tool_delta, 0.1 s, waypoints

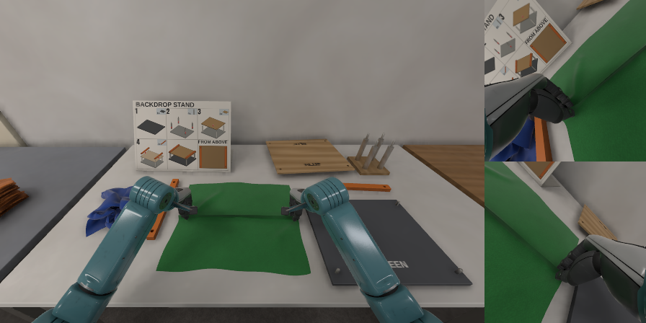R 170 493 390, 0 100 -1, 1 1 100, 0, tips 15 36 125, 21 49 125, 5 50 125. L -183 493 394, 0 100 0, -1 0 -100, 0, tips 15 -39 124, 21 -53 125, 3 -49 125. Base. Head 0 36. Camera 508, 0 58 81, 100 0 0

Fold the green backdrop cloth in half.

R503500497499500499500t502522492i499487495m500495498 L502500497501500499500t502481493i499512495m501506497 B500500500 E503501
